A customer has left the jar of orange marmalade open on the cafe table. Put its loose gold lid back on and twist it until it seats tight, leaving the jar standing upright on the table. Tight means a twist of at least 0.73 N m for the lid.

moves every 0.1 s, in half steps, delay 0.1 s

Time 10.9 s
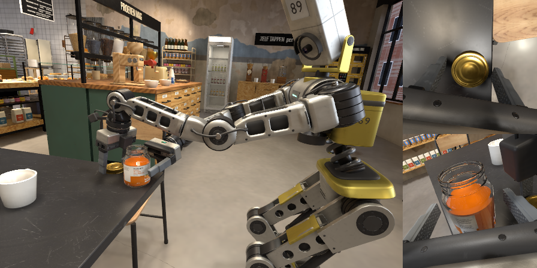C515 R455567388443522421419500558104e536543482 L434577407483598509547500588074e512539390

R495504492502500501460 L500502500500500500460
R496500499500500500460 L500500500500500500460
R498500499500500500460 L500500500500500500460
R500500500500502500490 L500500500500500500490
R500500500500502500490 L500492500500502500490
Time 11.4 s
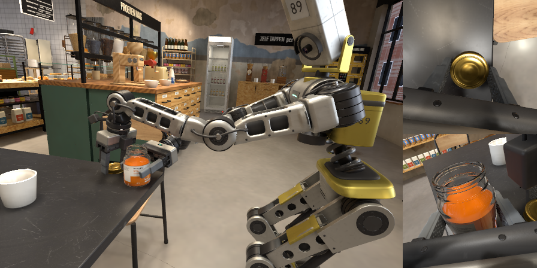C515 R454568386443522421419500558071e538546477 L434578408483598509547500588060e512539390

R500500500500500500490 L500474500500510500490
L500450500500518500500
L502428501500528500500
L504412500500536500500
L506400496500540500500
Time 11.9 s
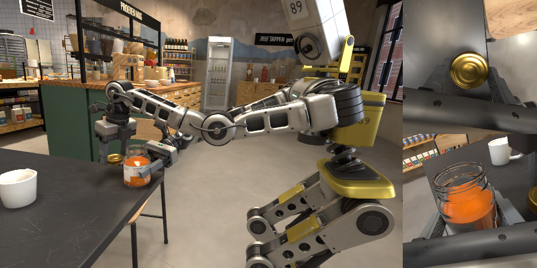C515 R454568386443522421419500559071e538545477 L434568408484598511557500582060e511535390

L513406490501542498500
L525426480501540498500
L534444472500536500500e496500466
L533454470499532502500e497502435
L535472471500526500500e501498408
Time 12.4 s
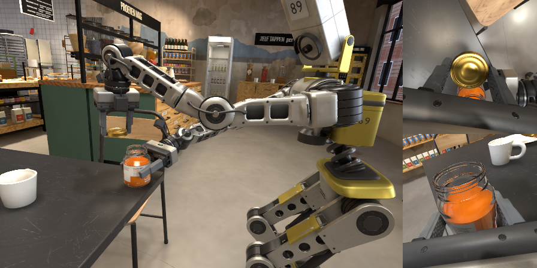C515 R454568386443522421419500559071e538545477 L439547404489598516583500556060e509525386

L537492471501522496500e507500410
L537498471501520496500e509498422
L534496472501518498500e512496430
L541494466501520498500e517496427
L550494459501524498500e526502422
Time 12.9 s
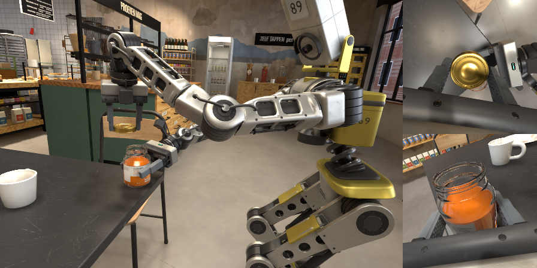C515 R454568386443522421419500558071e538545477 L448542396492598517593501537060e510525365

L547502460501522498500e526500428
L533516474501516498500e523502445
L518520488501508498500e515502467
hold
L501502498
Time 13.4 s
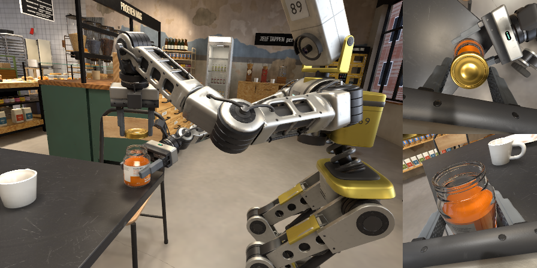C515 R454568386443522421419500558071e538545477 L457544388496598518598500522060e515525349

hold
hold
L497508507
L493520519e499498504
L491528518500502500500e500496500
L495526509e503496493
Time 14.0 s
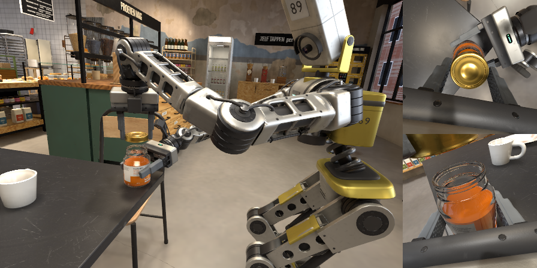C515 R454568386443522421419500558071e538545477 L457547391496598518598500522060e515525349

L499522502e507500488
L500516500e503500493
L500510500e501500496
L500508500
L500508500
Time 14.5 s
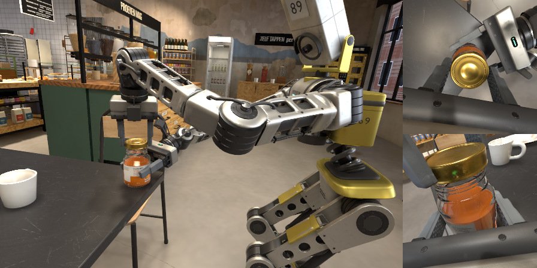C515 R454568386443522421419500558071e538545477 L456551391496598519598500521060e516525348

L500510500
L500508500
L500508500
L500508500
L500506500
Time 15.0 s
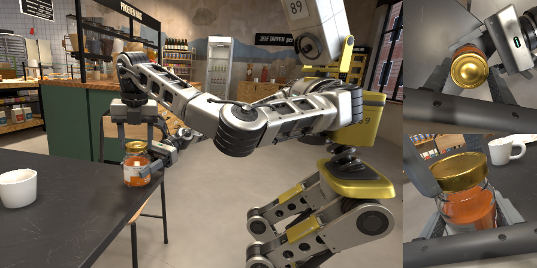C515 R454568386443522421419500559071e538545477 L456554391496598519598500521060e517526347

L498504499
hold
hold
L500502500500526500500
L500504500500556500500
L503504499499584502500
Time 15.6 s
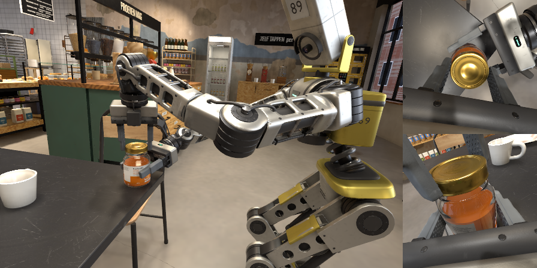C515 R454568385443522421419500559071e538545477 L456554391498598519599500514060e516526347

L503504499499600502500e484480524
L501504498500610500500e485468527
L501504498500612500500
L501504498500612500500e488468530
L501504496499612502500
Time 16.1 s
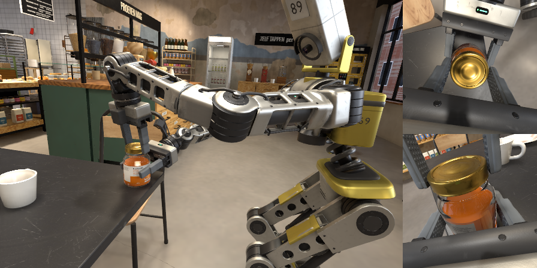C515 R454568385443522421419500559071e538545477 L457554391513598514573500432059e513520354

L500504496499610502500e488476525
L499504497500610500500e495474524
L497504497500612500500
L497504497499612502500
L497504497499612502500e501486498
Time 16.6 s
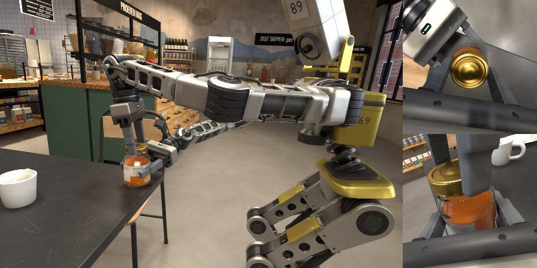C515 R454568386443522421419500559071e538546477 L458554390519598499492500400059e510513360

L494504498500612500500
L494504498500612500500e505486487
L494504498499612502500
L496504499501612503500
L496504500500612500500
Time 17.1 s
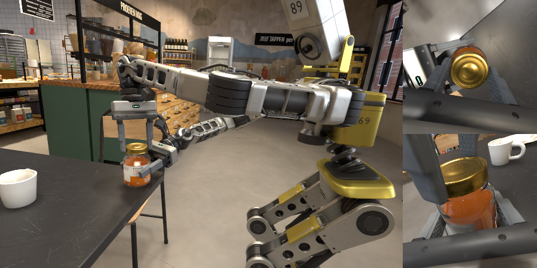C515 R454568386443522421419500559071e538546477 L457555389507598482407500464059e511510358

L496504500500612500500
L495504502500610500500e516498463
L495504502500610500500
L497504503500610500500
L497504501502598501500
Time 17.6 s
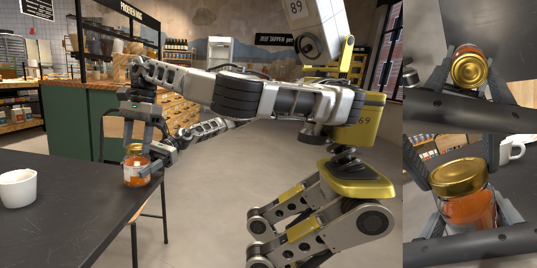C515 R454568386443522421419500559071e538546477 L456555390489598484420500560059e515510350

L497504501500584500500
L499504502500570500500e509498482
L500504504500560500500
R504500501501494498500 L501504503500540500500
hold
